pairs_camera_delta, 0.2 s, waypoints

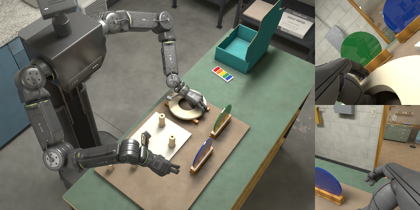R 49 227 1300, 38 16 91, 78 48 -40, 57, tips 12 4 104, 20 74 106, 5 74 105, -8 34 55, -18 33 50. L 209 33 1661, 42 76 50, -70 -8 71, 27, tips 13 -25 102, 20 -65 105, 5 -64 105, -9 -34 48, -18 -34 43. Base. Camera 2205, -2 -62 -78

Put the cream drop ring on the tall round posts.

R: position x=-1 y=+0 z=+0 rotation rx=-0.5 ry=-0.3 rz=+0.0 grip=+1 thumb thumb_x=+0 thumb_y=+0 thumb_z=+0 index index_x=+1 index_y=+0 index_z=+0 middle middle_x=+0 middle_y=+0 middle_z=+0 ring ring_x=+0 ring_y=+0 ring_z=-1 little little_x=+0 little_y=+0 little_z=+0 | L: position x=-5 y=-12 z=-16 rotation rx=-0.1 ry=-0.6 rz=+0.4 grip=-15 thumb thumb_x=+2 thumb_y=-23 thumb_z=-8 index index_x=-2 index_y=+17 index_z=-3 middle middle_x=+0 middle_y=+17 middle_z=-5 ring ring_x=+0 ring_y=+0 ring_z=+1 little little_x=+0 little_y=+0 little_z=+0 | base forward=+0 left=+0 turn_left=+0.0
